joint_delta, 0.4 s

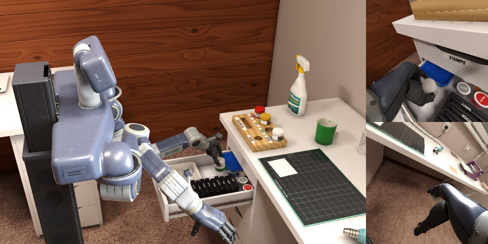R joints -70 78 101 143 -43 -70 -55, 347 -247 277, 3 1 -100, 92 -39 2, 96, tips 15 -12 123, 21 106 124, 4 106 125, -13 107 122, -28 104 102. L joints 13 15 -4 84 -16 -59 63, 573 317 110, 37 -21 -91, -51 -86 0, 25, tips 15 -19 124, 15 -73 125, 6 -44 70, -10 -40 63, -21 -40 56. Torso joints 382. Base. Camera 36 -1090 1254, 21 82 -53, 97 -25 0

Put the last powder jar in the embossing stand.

R500499501500501500500500 L519570470607538330450486t501483497i502517496m500500496r500500497l500500498 B500500500
